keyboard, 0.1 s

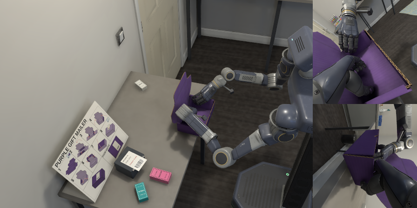R 103 1466 1348, -72 65 25, -36 -5 -93, 15, tips 15 36 122, 21 68 124, 4 64 125, -13 66 122, -27 69 109. L 61 1489 1203, -5 100 1, -34 -1 -94, 61, tips 15 -9 125, 21 -85 125, 4 -85 125, -12 -84 121, -28 -87 109. Base. Camera 2377, -7 74 67, 100 9 0

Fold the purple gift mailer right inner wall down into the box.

R> k2 j1 x15 L> z7
